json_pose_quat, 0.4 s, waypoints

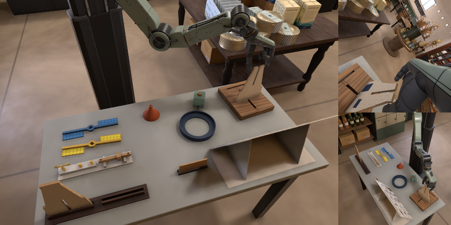R 538 529 244, 34 -6 -94, 16 99 0, 49, tips 20 9 149, 20 103 150, 8 52 86, -13 50 74. Camera 1079 -274 876, -58 35 -74, 51 86 0
{"arm": {"position": [0.538, 0.529, 0.244], "rotation": [0.172, 0.078, 0.982, -0.015], "gripper": 0.049, "thumb": [0.020, 0.009, 0.149], "index": [0.020, 0.103, 0.150], "middle": [0.008, 0.052, 0.086], "ring": [-0.013, 0.050, 0.074]}}

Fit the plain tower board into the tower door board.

{"arm": {"position": [0.537, 0.528, 0.268], "rotation": [0.172, 0.082, 0.981, -0.016], "gripper": 0.051, "thumb": [0.020, 0.008, 0.149], "index": [0.019, 0.104, 0.150], "middle": [0.008, 0.052, 0.089], "ring": [-0.013, 0.048, 0.080]}}
